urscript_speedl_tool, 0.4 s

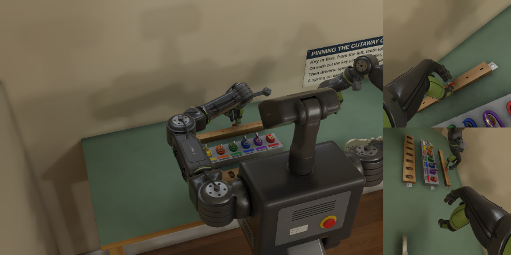R 451 1041 1382, 1 100 0, -95 1 32, 50, tips 15 14 124, 24 79 125, 6 79 125, -10 40 66, -21 39 60. L 128 1131 1444, 1 100 -1, 28 -1 -96, 18, tips 15 -30 124, 24 -63 125, 7 -63 125, -10 -40 66, -22 -39 60. Base. Camera 1998, -2 63 78, 100 4 0

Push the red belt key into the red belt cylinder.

speedl(in_tool([0.000, 0.000, 0.000, 0.00, 0.00, 0.00]), a=5) # right
rq_move(122) # right
set_thumb([0.000, 0.000, 0.000]) # right
set_index([0.000, 0.000, 0.000]) # right
set_middle([0.000, 0.000, 0.000]) # right
set_ring([0.000, 0.000, 0.000]) # right
set_little([0.000, 0.000, 0.000]) # right
speedl(in_tool([-0.001, 0.002, 0.018, 0.02, 0.00, 0.00]), a=5) # left
rq_move(211) # left
set_thumb([0.000, -0.004, 0.000]) # left
set_index([0.000, 0.005, 0.000]) # left
set_middle([0.000, 0.007, 0.000]) # left
set_ring([0.000, 0.000, 0.000]) # left
set_little([0.000, 0.000, 0.000]) # left
set_base([0.000, 0.000, 0.000])
